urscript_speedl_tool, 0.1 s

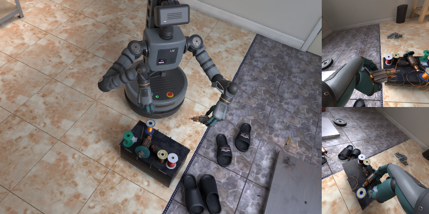R 73 1148 914, 23 96 17, 3 17 -99, 38, tips 15 20 124, 23 74 125, 6 73 125, -10 41 66, -21 39 60. L 379 1183 877, -42 91 8, 14 -2 99, 35, tips 14 -22 124, 23 -73 125, 5 -71 125, -10 -42 56, -22 -42 51. Camera 1595, 9 78 62, 99 -11 0

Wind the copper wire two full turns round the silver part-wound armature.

speedl(in_tool([0.106, 0.003, -0.008, 0.19, 0.29, 0.31]), a=5) # right
rq_move(150) # right
set_thumb([0.000, 0.000, 0.000]) # right
set_index([0.000, 0.000, 0.000]) # right
set_middle([0.000, 0.000, 0.000]) # right
set_ring([0.000, 0.000, 0.000]) # right
set_little([0.000, 0.000, 0.000]) # right
speedl(in_tool([-0.043, 0.066, -0.128, 0.09, -0.14, -0.18]), a=5) # left
rq_move(201) # left
set_thumb([0.000, 0.000, 0.000]) # left
set_index([0.000, 0.000, 0.000]) # left
set_middle([0.000, 0.000, 0.000]) # left
set_ring([0.000, 0.000, 0.000]) # left
set_little([0.000, 0.000, 0.000]) # left
